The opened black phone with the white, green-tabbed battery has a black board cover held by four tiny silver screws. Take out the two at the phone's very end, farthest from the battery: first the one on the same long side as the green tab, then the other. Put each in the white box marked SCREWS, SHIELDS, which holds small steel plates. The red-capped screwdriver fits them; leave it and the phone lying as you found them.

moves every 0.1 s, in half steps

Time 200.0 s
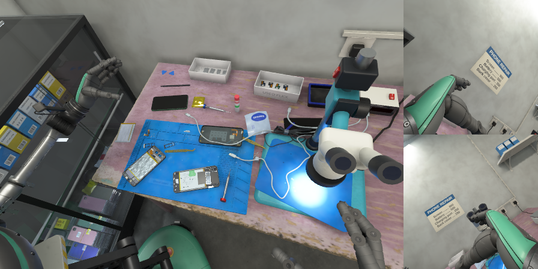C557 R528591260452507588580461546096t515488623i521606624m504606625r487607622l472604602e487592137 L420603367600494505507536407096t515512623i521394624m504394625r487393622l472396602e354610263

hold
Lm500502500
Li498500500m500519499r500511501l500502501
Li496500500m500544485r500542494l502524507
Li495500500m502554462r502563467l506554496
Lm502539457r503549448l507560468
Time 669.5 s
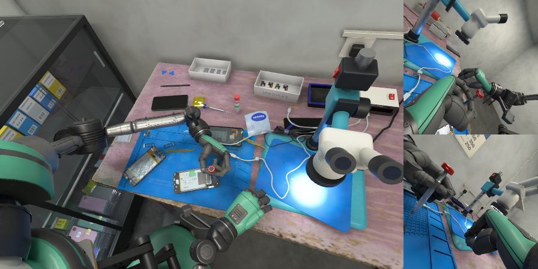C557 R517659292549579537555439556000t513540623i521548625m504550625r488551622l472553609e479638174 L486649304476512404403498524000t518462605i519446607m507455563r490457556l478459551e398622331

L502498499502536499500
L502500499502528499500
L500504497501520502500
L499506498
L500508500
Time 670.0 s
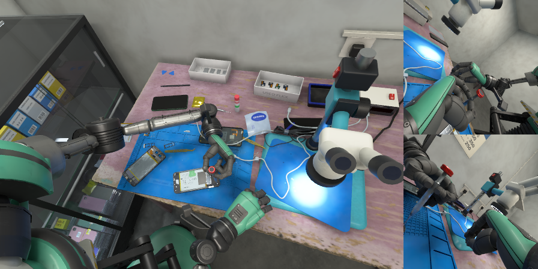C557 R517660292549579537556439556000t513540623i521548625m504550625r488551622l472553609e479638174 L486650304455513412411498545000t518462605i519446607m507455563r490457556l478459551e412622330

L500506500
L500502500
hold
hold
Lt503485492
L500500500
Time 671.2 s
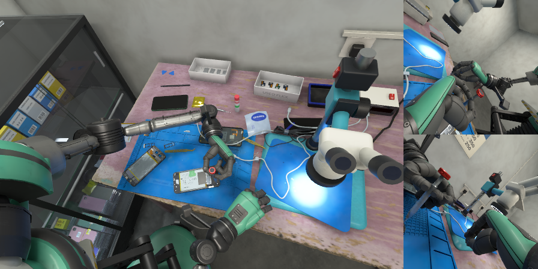C557 R517660292549579537555439556000t513540623i521548625m504550625r488551622l472553609e479638174 L486651304455513412411498545000t518462606i519446607m507455563r490457556l478459551e412622330

L500504500
L500504500
hold
L500502500
Ri500502500 L502504499
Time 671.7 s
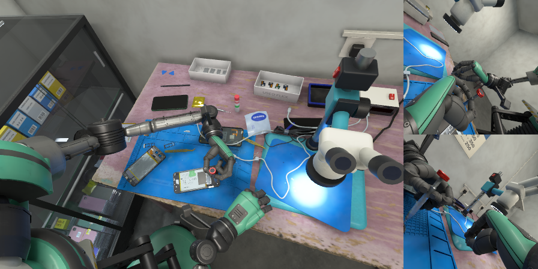C557 R517659292549579537555439556000t513540623i521549625m504550625r488551622l472553609e479638174 L486652304455513412411498545000t519462606i519446607m507455563r490457556l478459551e413622329

L502506496
hold
hold
hold
L498500501
L498496501
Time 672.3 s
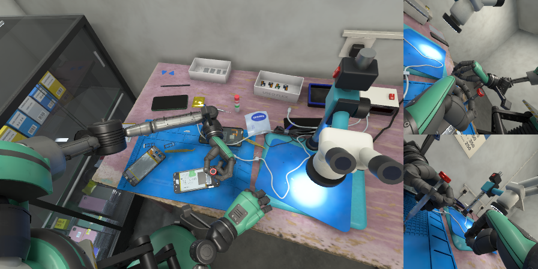C557 R517660292549579537555439556000t513540623i521548625m504550625r488551622l472553609e479638174 L486652303455513412411498545000t519462606i519446607m507455563r490457556l478459551e413622329

Ri501502500 L500494500
L500492500
L500492500
L500496500502500499500
hold
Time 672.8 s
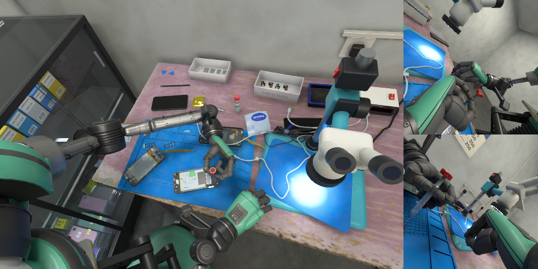C557 R517659292549579537555439556000t513540623i522548625m504550625r488551622l472553609e479638174 L486651303455513412411498545000t519462606i519446607m507455563r490457556l478459551e412622330

hold
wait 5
L500500497
L500502497
L502504499
L500504500
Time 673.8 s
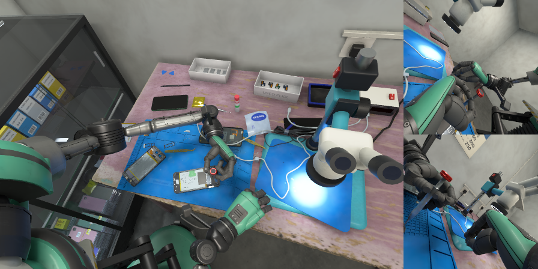C557 R517660292549579537555439556000t513540623i522548625m504550625r488551622l472553609e479638174 L486652303455514412411498545000t519462606i519446607m507455563r490457556l478459551e413622330

L500504500
L500504500
L500502500
L500502500
L498504501
hold
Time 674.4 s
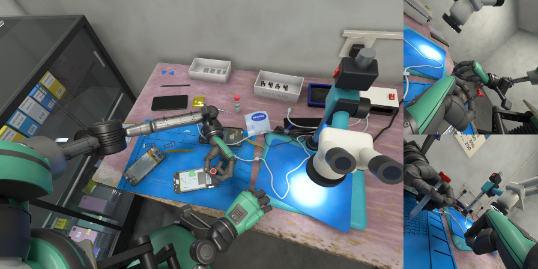C557 R517659292549579537555439556000t513540623i522548625m504550625r488551622l472553609e479638174 L486652303455514412411498545000t519462606i519446607m507455563r490457556l478459551e413622329

L498504501
hold
hold
Ri500502500 L499504498500494500500
L497504500500486500500
L497504502498478501500
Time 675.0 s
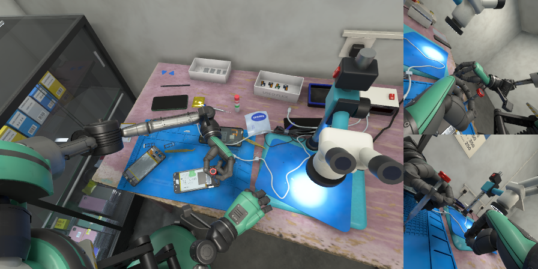C557 R517659292549579537555439556000t513540623i521548625m504550625r488551622l472553609e479638174 L486653303461514409408498539000t519462606i519446607m507455563r490457556l478459551e410623330

L497504502498472501500
L498504501500470500500e439500506
L498504501500470500500
L498504501498468501500
L497504500498468501500
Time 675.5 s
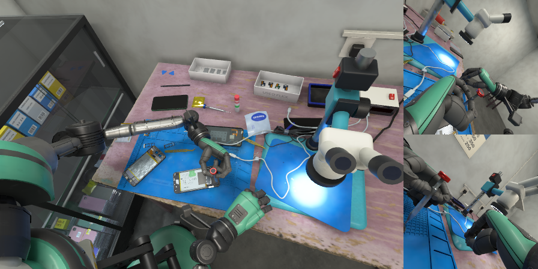C557 R517659292549579537555439556000t513540623i521548625m504550625r488551622l472553609e479638174 L487653303488514402401498512000t519462606i519446607m507455563r490457556l478459551e395623331

L497504500500470500500
L498504501500470500500
L498504501498470501500
L497504500498470501500
L497504500500470500500
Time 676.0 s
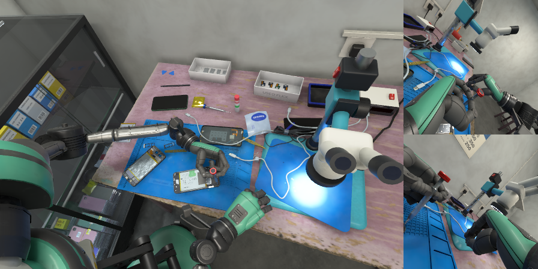C557 R517659292549579537555439556000t513540623i521548625m504550625r488551622l472553609e479638174 L488653303515514402401498485000t519462606i519446607m507455563r490457556l478459551e381623328

L497504500500468500500
L497504500498468501500
L499504498497470500500
L500504500499470498500
Ri500503500 L500504500500470500500e464502474
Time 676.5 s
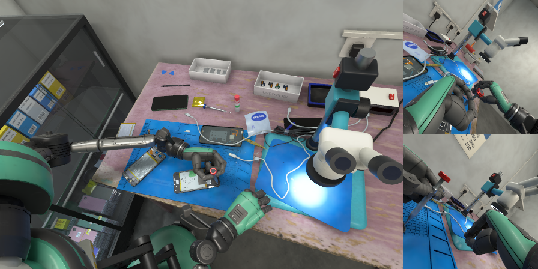C557 R517659292549579537555439556000t513540623i521548625m504550625r488551622l472553609e479638174 L489653304542514410410499457000t519462606i519446607m507455563r490457556l478459551e369623322

L497504500500470500500
L497504500499470498500
L499504498497468500500
L500502500498468501500t501486492i503515489
L498502501500470500500
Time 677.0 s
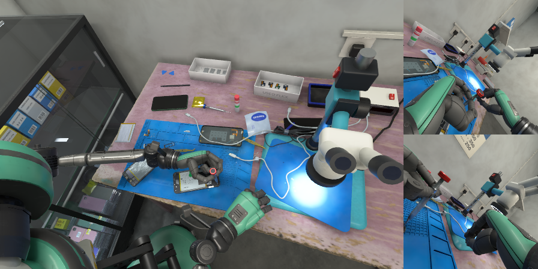C557 R517659292549579537555439556000t513540623i521548625m504550625r488551622l472553609e479638174 L489653304565514425425498434000t519462605i519446607m507455563r490457556l478459551e361625313

L498504501499470498500
L499504498499468498500
L499504498500468500500
L497504500498470501500
L498504501498470501500
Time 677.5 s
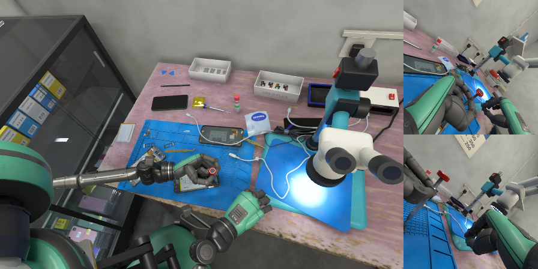C557 R517659292549579537555439556000t513540623i521548625m504550625r488551622l472553609e479638174 L490653305583514446446498416000t519462605i519446607m507455563r490457556l478459551e357630297

L498504501500470500500
L498504501500468500500
L498504501499468498500
L500504500499470498500
L500504500500474500500
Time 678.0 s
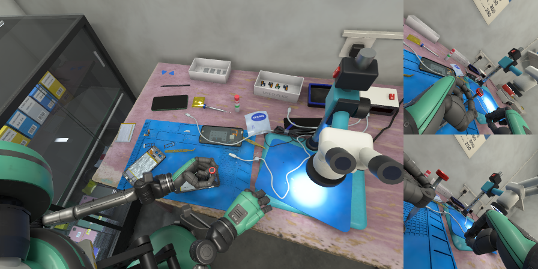C557 R517659292549579537555439556000t513540623i521548625m504550625r488551622l472553609e479638174 L490653306595513471471499404000t519462605i519446607m507455563r490457556l478459551e359634271

L500504500498480501500
L498504501498488501500
hold
hold
hold
L500502500
